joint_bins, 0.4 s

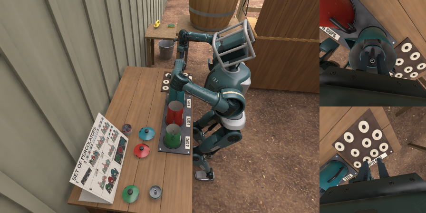R joints 126 91 -108 116 -82 107 -131, 329 -430 221, -1 0 -100, -39 -92 1, 26. L joints 111 -4 -103 93 -69 75 -59, 345 -106 167, 0 0 -100, 48 -88 0, 24. Torso joints 371. Base. Camera 347 1012 1103, 8 -69 -72, -99 -12 0

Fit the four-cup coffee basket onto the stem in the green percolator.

128 128 128 128 128 128 128 61 135 131 136 126 135 137 125 57 128 128 128 128
